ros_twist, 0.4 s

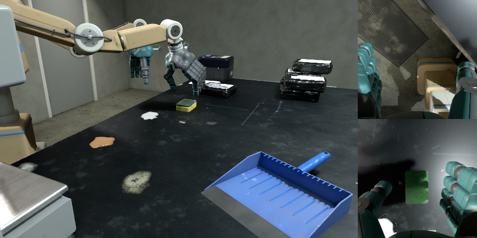R 784 -107 105, 31 19 -93, 71 -70 9, 103, tips 0 -66 181, 43 63 183, 14 63 183, -14 63 183, -43 63 183. L 653 243 89, 0 0 -100, 0 -100 0, 156, tips 0 97 180, 43 -93 183, 14 -93 183, -14 -93 183, -43 -93 183. Camera 372 -1268 406, 29 89 -35, 95 -31 -1

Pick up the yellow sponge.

right_twist: {linear: {x: 0.000, y: -0.001, z: -0.017}, angular: {x: 0.00, y: 0.00, z: 0.00}}
right_gripper: {position: 0.104}
right_thumb: {thumb_x: 0.000, thumb_y: 0.000, thumb_z: 0.000}
right_index: {index_x: 0.000, index_y: 0.000, index_z: 0.000}
right_middle: {middle_x: 0.000, middle_y: 0.000, middle_z: 0.000}
right_ring: {ring_x: 0.000, ring_y: 0.000, ring_z: 0.000}
right_little: {little_x: 0.000, little_y: 0.000, little_z: 0.000}
left_twist: {linear: {x: -0.001, y: -0.001, z: -0.019}, angular: {x: 0.00, y: 0.00, z: 0.00}}
left_gripper: {position: 0.156}
left_thumb: {thumb_x: 0.000, thumb_y: 0.000, thumb_z: 0.000}
left_index: {index_x: 0.000, index_y: 0.000, index_z: 0.000}
left_middle: {middle_x: 0.000, middle_y: 0.000, middle_z: 0.000}
left_ring: {ring_x: 0.000, ring_y: 0.000, ring_z: 0.000}
left_little: {little_x: 0.000, little_y: 0.000, little_z: 0.000}
